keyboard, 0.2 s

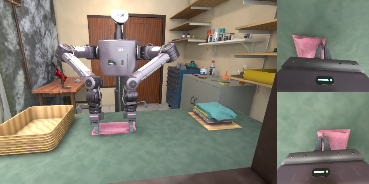R -236 435 721, 0 100 -1, -14 1 99, 6. L -41 435 747, 0 100 0, 14 -1 -99, 8. Base. Camera 453, 0 27 96, 100 0 0

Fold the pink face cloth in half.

R> w1 L> w1
